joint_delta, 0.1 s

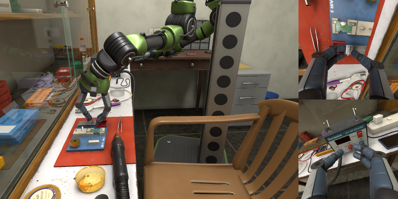R joints 6 -32 92 102 -65 -11, 379 -98 102, 92 30 -26, 24 -94 -25, 22, tips 0 -20 146, 12 19 146, -12 19 146. L joints 65 -1 89 37 -59 122, 325 584 40, 9 3 -99, 95 31 10, 14, tips 0 15 145, 12 -15 146, -12 -16 146. Torso joints 690. Base. Camera 23 1133 348, 20 -90 -38, -98 -22 2

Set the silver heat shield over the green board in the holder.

R500500500500500500501t500500500i500500500m500500500 L500500494502504495497t500498500i500501500m500502500
